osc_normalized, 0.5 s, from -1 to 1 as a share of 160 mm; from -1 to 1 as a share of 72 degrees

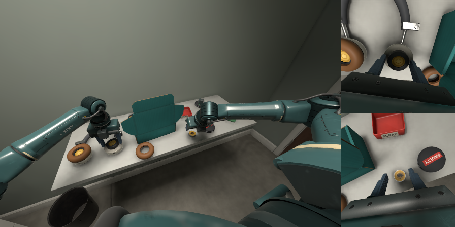R 474 -319 58, 49 -10 -86, -21 -98 0, 56. L 543 80 51, 1 0 -100, -16 -99 0, 64. Base. Head -23 38. Camera 109 -34 499, 73 -31 -61, -39 -92 0

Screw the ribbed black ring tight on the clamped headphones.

[0.000, 0.000, 0.000, 0.000, 0.000, 0.000, -0.02, -0.002, 0.002, -0.004, -0.007, 0.005, 0.737, -0.16, 0.000, 0.000, 0.000, 0.000, 0.000]
